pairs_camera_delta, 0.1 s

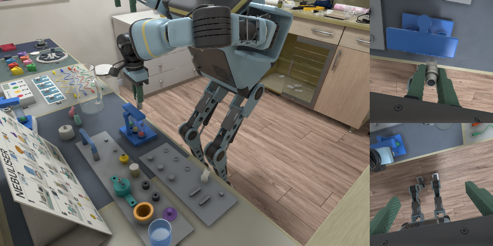R -221 -435 885, -1 80 60, -63 -47 62, 110. L -176 -96 909, 0 81 59, -57 -48 67, 20. Base. Camera 613, 0 -80 -60

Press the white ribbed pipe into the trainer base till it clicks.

R: position x=+1 y=+0 z=+0 | L: position x=+0 y=+33 z=+23 rotation rx=+0.0 ry=-2.8 rz=-2.1 grip=-6 | base forward=+0 left=+0 turn_left=+0.0
